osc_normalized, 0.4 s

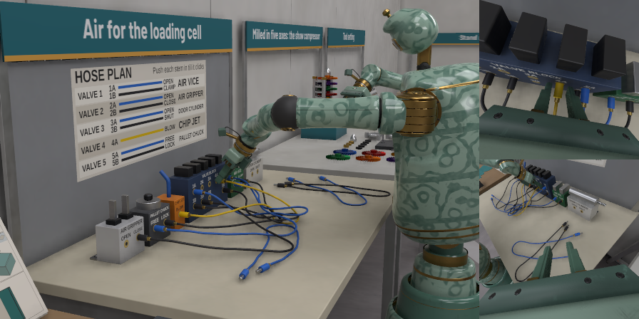R 433 -440 268, 44 63 -64, 82 -58 -1, 28. L 690 84 99, 59 0 -81, 0 -100 0, 28. Base. Camera -98 1745 532, 39 -90 -20, -92 -40 0

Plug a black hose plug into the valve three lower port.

[0.000, 0.000, 0.000, 0.000, 0.000, 0.000, 0.48, -0.141, 0.000, 0.120, 0.000, 0.000, 0.000, 0.49, -0.002, 0.000, 0.001]
